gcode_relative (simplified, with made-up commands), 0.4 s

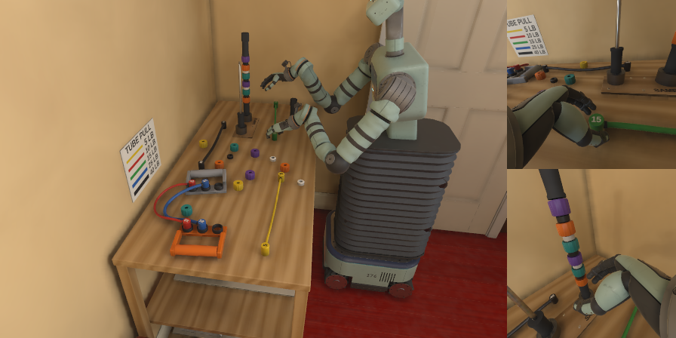R 589 -149 202, 68 40 -61, 47 -88 -6, 42, tips 13 12 105, 18 66 105, 4 67 105. L 523 -10 31, 33 -52 -79, -84 -54 -1, 42, tips 12 -12 104, 18 -66 106, 4 -67 105. Base. Camera 366 1415 773, 15 -82 -55, -98 -17 -1

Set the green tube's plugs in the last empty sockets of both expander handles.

T1 G91 G1 X0.0 Y0.0 Z0.0 A0.0 B0.0 C0.0 S41.9
T2 G91 G1 X0.0 Y-0.5 Z-0.6 A0.0 B0.0 C0.0 S28.2
T2 M100 (thumb) 0.0 -6.9 0.0
T2 M100 (index) 0.0 10.1 0.0
T2 M100 (middle) -0.3 8.1 0.2
